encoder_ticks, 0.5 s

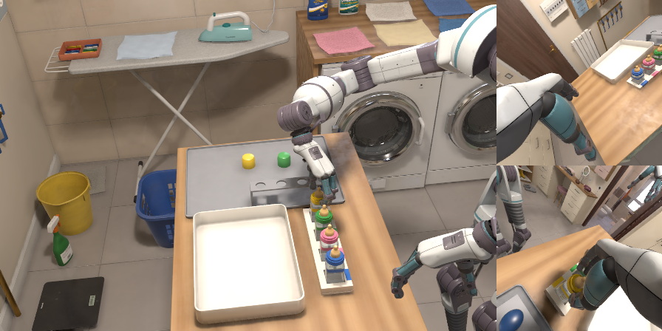R joints 42 56 -35 109 94 -81 -59, 534 -252 130, 1 -1 -100, -9 100 -1, 58, tips 22 19 153, 30 97 154, 5 97 154. L joints 58 72 -34 117 80 -73 8, 599 353 352, 1 1 -100, -87 50 0, 119, tips 21 14 152, 30 -130 154, 6 -130 154. Torso joints 555. Base. Camera 1194 942 1268, -27 -75 -60, -92 38 -6
2523,2681,1647,3291,3115,1129,1378,58,22,19,153,30,97,154,5,97,154,2710,2867,1665,3382,2963,1220,2145,119,21,14,152,30,-130,154,6,-130,154,555,0,0,2048

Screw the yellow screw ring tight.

2633,2591,1554,3182,3165,861,1012,43,22,28,153,30,89,154,5,89,154,2710,2868,1665,3385,2963,1220,2146,119,21,14,152,30,-130,154,6,-130,154,555,0,0,2048
